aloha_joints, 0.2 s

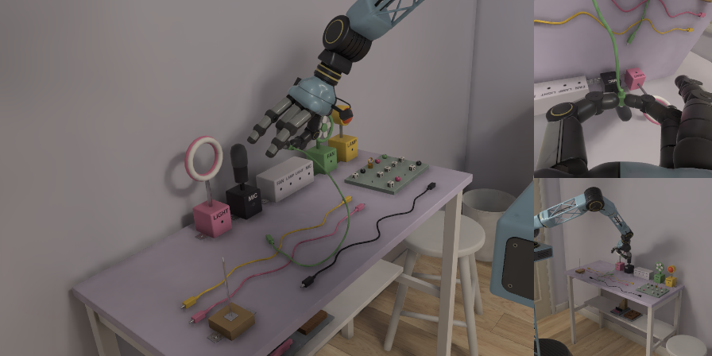R joints 58 62 46 93 -13 31 -111, 794 -212 195, 34 42 -84, -7 90 43, 6, tips 0 -18 157, 30 94 176, 0 11 160, -30 94 177. Torso joints 638. Camera 45 647 625, 63 -66 -40, -75 -66 -9
[1.009, 1.088, 0.806, 1.631, -0.234, 0.533, -1.941, 0.04, 0.000, -0.018, 0.157, 0.030, 0.094, 0.176, 0.000, 0.011, 0.160, -0.030, 0.094, 0.177, 0.638]

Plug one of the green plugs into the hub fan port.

[1.009, 1.184, 0.779, 1.550, -0.261, 0.534, -1.981, 0.00, 0.000, -0.008, 0.152, 0.030, 0.094, 0.176, 0.000, -0.007, 0.148, -0.030, 0.094, 0.177, 0.638]
